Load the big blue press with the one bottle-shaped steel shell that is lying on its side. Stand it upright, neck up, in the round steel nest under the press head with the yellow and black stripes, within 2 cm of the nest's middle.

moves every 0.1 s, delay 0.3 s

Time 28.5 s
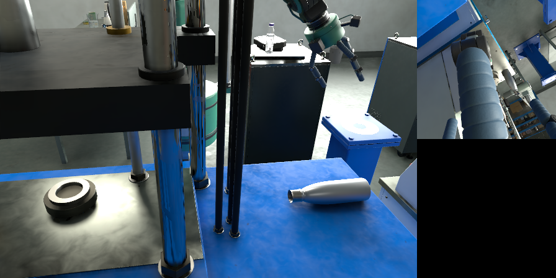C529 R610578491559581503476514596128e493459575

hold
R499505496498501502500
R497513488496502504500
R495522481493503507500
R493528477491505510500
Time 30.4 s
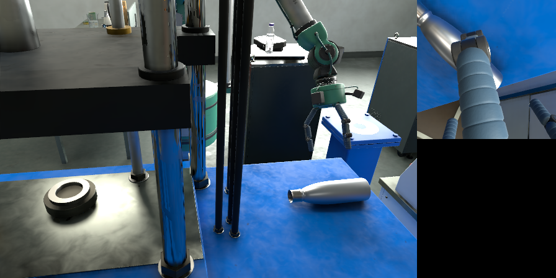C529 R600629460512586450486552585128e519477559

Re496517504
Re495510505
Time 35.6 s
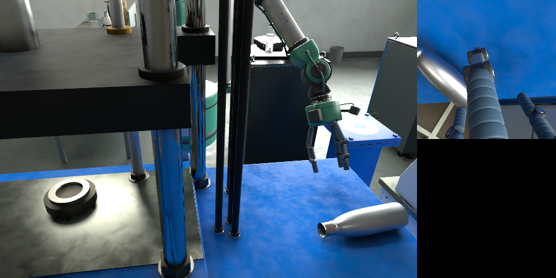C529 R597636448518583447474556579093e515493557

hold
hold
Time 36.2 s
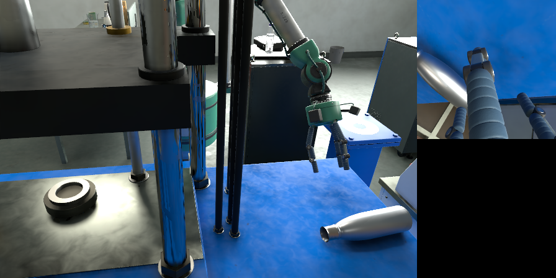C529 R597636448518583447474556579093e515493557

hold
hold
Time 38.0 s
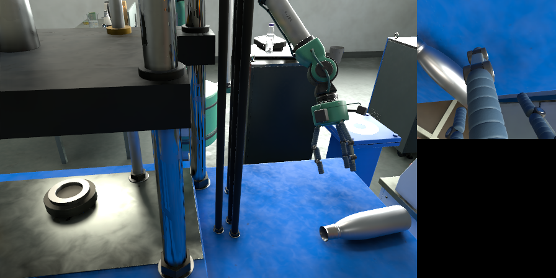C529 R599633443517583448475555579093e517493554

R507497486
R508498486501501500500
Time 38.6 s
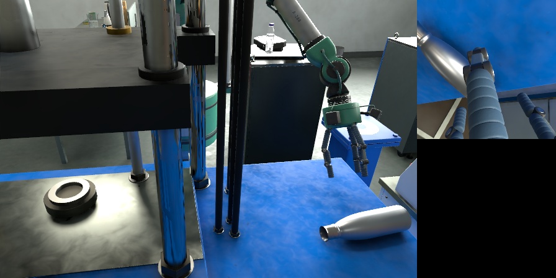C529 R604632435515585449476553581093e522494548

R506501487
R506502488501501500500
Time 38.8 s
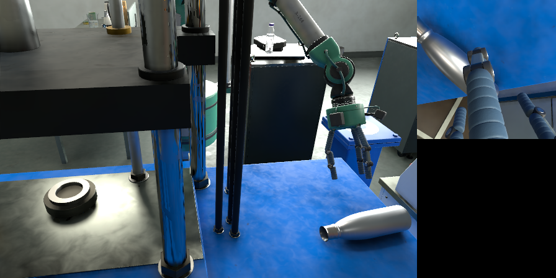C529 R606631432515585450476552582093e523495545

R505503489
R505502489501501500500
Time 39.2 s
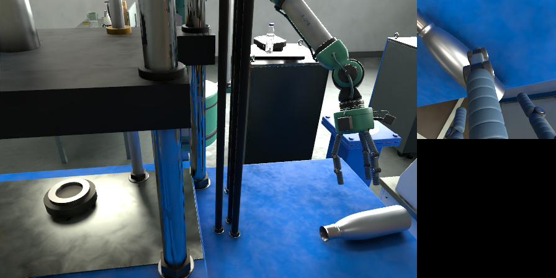C529 R608632426513586451477551583093e526498541

R503503492500501500500
R503503494501501500500
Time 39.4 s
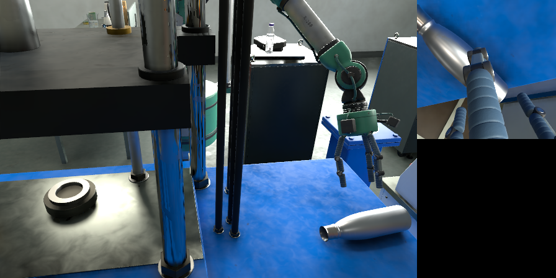C529 R609633424513587452477550584093e528499539

R502504494
R502503495
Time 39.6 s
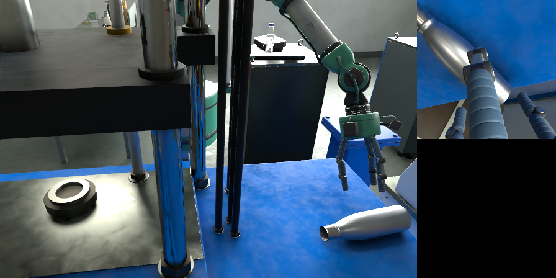C529 R610634422512587452477550584093e529501537

R502502496
R501502497
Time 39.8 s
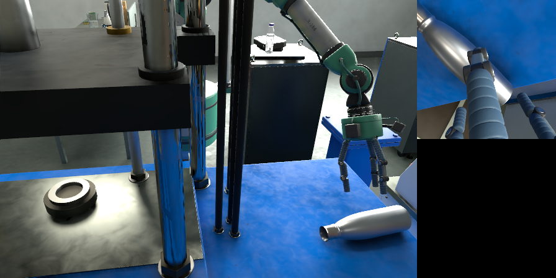C529 R611634421512587452478549584093e530502536

R500502498
hold
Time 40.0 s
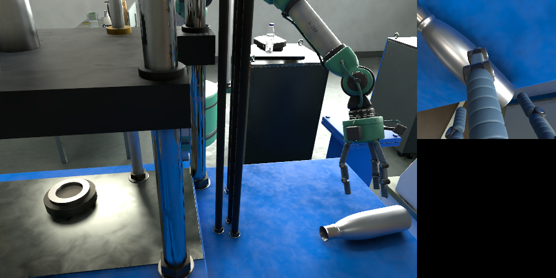C529 R611635419512587453478549585093e530503535

Re511478487
R500500500
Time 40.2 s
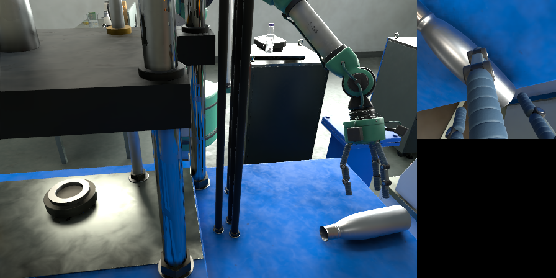C529 R611636419512587453478549585093e530503534

hold
hold
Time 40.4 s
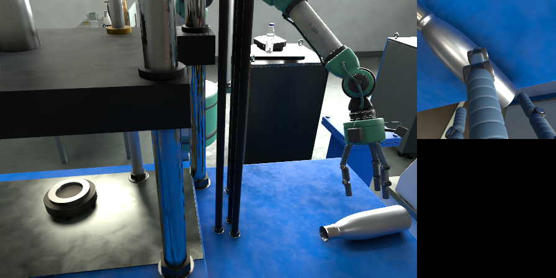C529 R611636418512587453478549584093e531504534

R501504498501501500535
R502508496
R503514492
R503517490
R502521489
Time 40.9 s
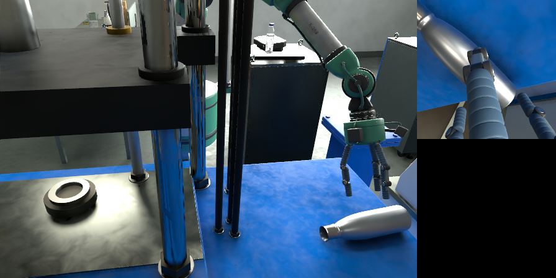C529 R612636418512587453478548585093e531504534

R503523488
R503521488
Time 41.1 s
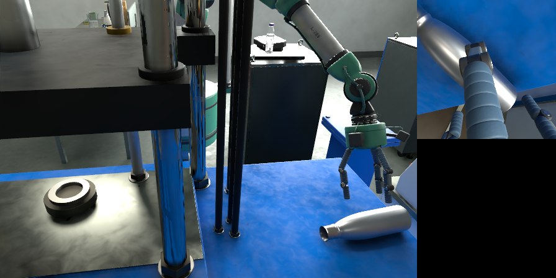C529 R612639417511588453479548585118e532506532

R502519489
R501515492
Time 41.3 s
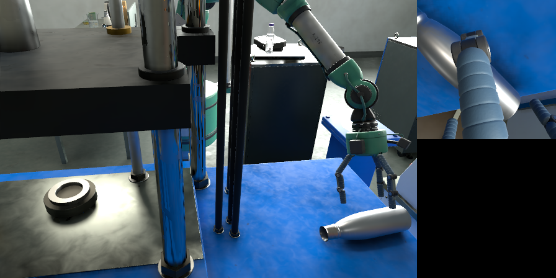C529 R613643415511588454479548585128e534510529

R501510495
R501507496
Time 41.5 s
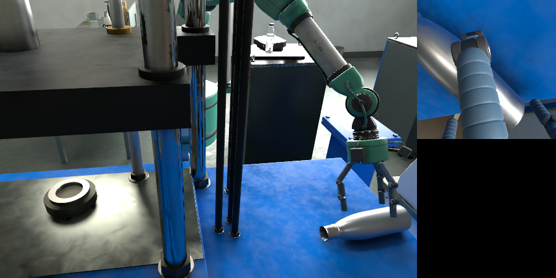C529 R614649412511588454479548585128e535514527

R501504497
R500502499
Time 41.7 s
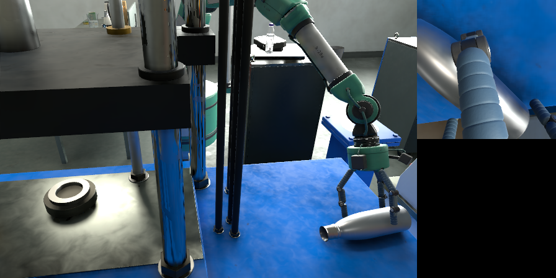C529 R614652410511588454479548585128e536516525

hold
R500500500500500499460
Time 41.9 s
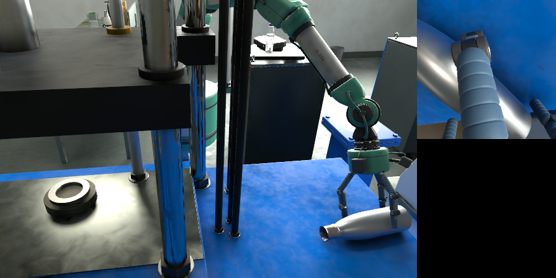C529 R614654409511588454479548585128e537518524

R500500500500500499460
R500500500500500500460
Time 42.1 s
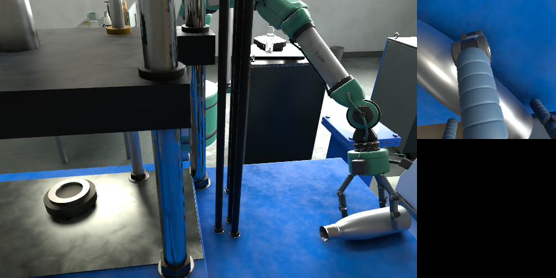C529 R614654409511588453479548585128e537518524

R500499500500500500460
R500499500500500500469
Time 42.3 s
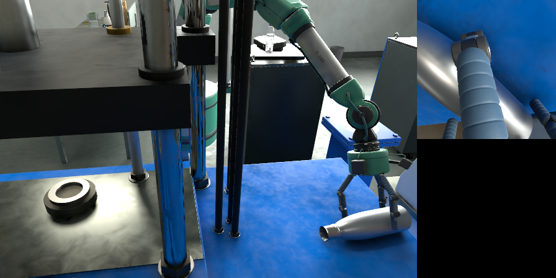C529 R614654409512588453479548585128e537518524

hold
hold
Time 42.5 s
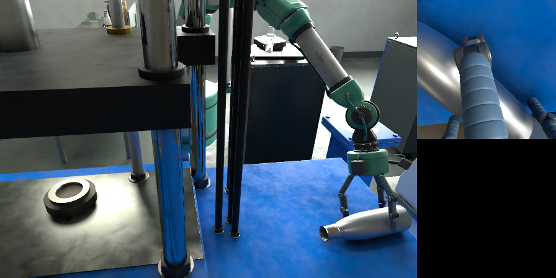C529 R614655409512588453479548585121e537518524

hold
hold
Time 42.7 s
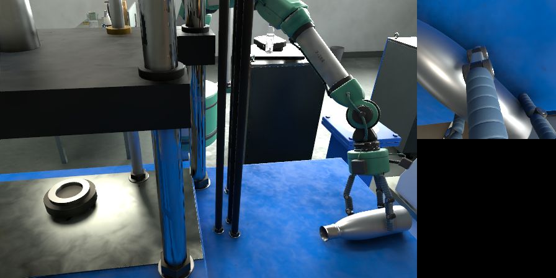C529 R614654408512588453479548585096e537518524

hold
R499493501500499500504
R498485502
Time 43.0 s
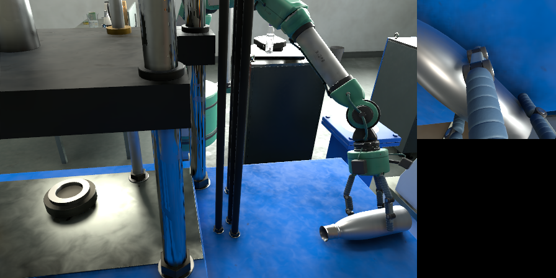C529 R614654409512588453479548585095e537518524

R498475504500498500500
R497471506501495500500
R496470508502492500500
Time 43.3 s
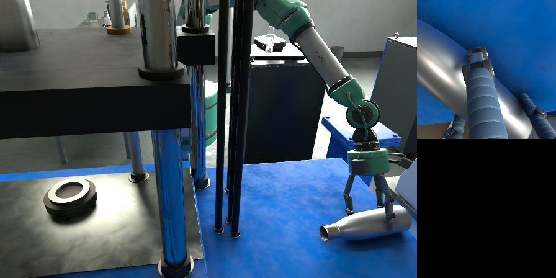C529 R614654409512588453478548585095e537518524

R496472508502491500500
R497478508502491500500
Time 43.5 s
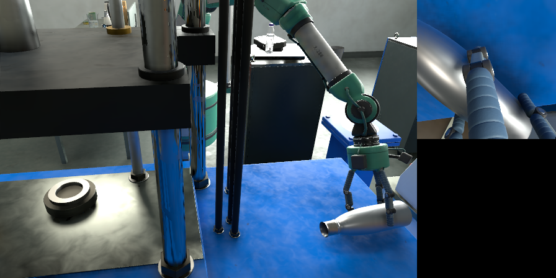C529 R614651409512588453478548585095e535514526

R497484506501492500500
R497492503501495500500
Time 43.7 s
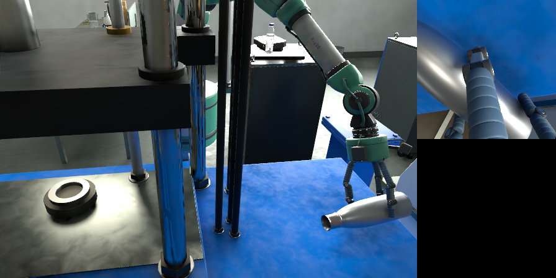C529 R613643411515588455473548584095e532509527

hold
hold
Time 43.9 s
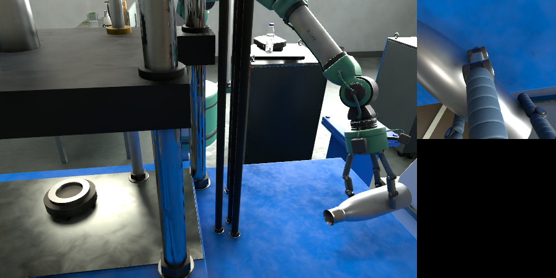C529 R612638413518588457467547582095e530505529

hold
hold
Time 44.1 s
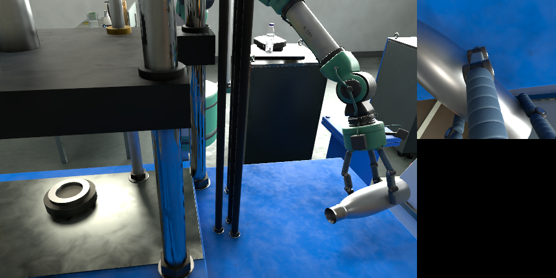C529 R612636413520589458464547581095e529503529

hold
R499494503500493501500
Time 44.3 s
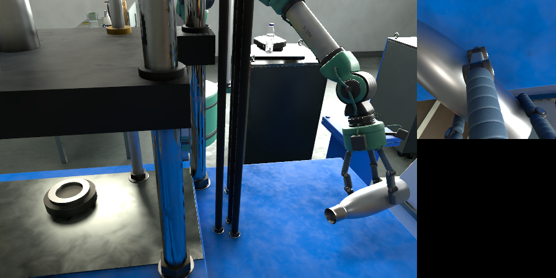C529 R612636414520589459464546581095e529503529

R498488506500486501500
R497481508501481501500
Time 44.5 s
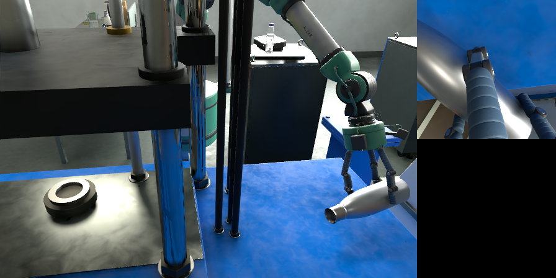C529 R612636414520589459464546581095e529503529

R497480511501478500500
R497479513500475499500
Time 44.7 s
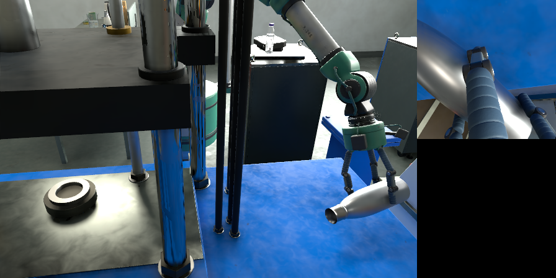C529 R612636414521589460461546580095e528503529

R496476515499474498500
R497476518499474497500
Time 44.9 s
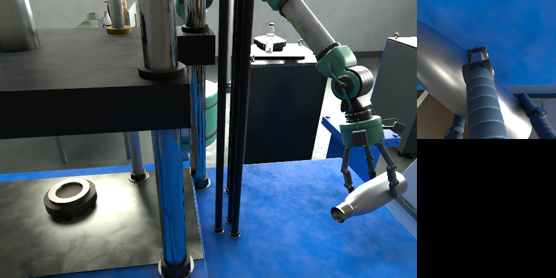C529 R611632416526589463450545574095e525500530

R497477520498474495500
R497478523497473492500
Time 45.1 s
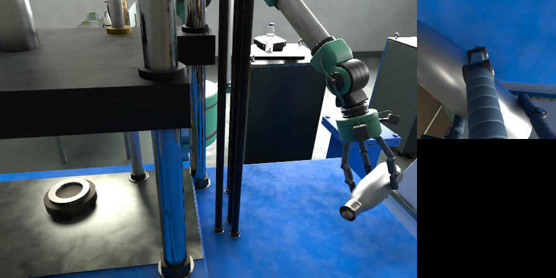C529 R610628418532589468438546563095e522497531

R496479528497473491500
R496482533496473489500
